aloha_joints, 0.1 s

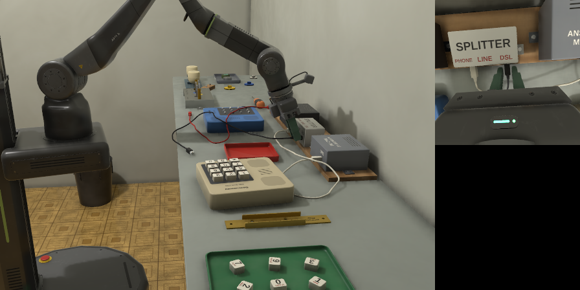R joints 23 57 61 4 41 -14, 687 -333 844, 34 -10 -93, -21 -98 3, 19. Torso joints 413. Base. Camera 74 -1427 1242, 30 89 -33, 95 -32 0
[0.409, 0.992, 1.064, 0.065, 0.720, -0.243, 0.17, 0.413, 0.000, 0.000, 0.000]

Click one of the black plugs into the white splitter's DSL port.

[0.410, 0.990, 1.066, 0.067, 0.723, -0.245, 0.20, 0.413, 0.000, 0.000, 0.000]
